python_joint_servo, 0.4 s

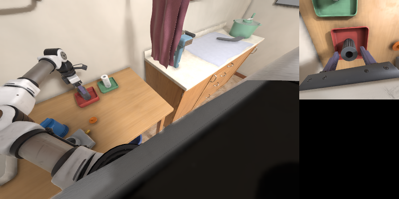R joints -45 100 95 71 78 89 -130, 853 103 91, -1 0 -100, -97 -25 1, 66. Torso joints 616. Base. Camera 234 -39 560, 53 -32 -79, -52 -85 0
arm.servo_j([-0.787, 1.753, 1.666, 1.246, 1.367, 1.550, -2.265])
arm.gripper.move(0.066)
torso.move(0.616)
base.move(0.000, 0.000, 0.000)

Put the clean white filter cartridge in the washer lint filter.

arm.servo_j([-0.676, 1.799, 1.643, 1.175, 1.331, 1.601, -2.312])
arm.gripper.move(0.072)
